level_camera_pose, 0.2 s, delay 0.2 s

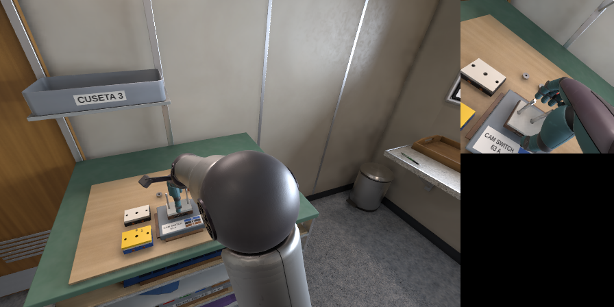R -183 538 533, -8 100 -3, -41 -1 91, 70, tips 15 4 125, 21 89 125, 4 90 125, -13 90 121, -28 92 108. Base. Camera 625, 0 55 84, 100 0 0
R454634383492600497459499591070t500500500i500500500m500500500r500500500l500500500 B500500500

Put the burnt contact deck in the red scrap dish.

R456635384492600497459499591070t500499500i500501500
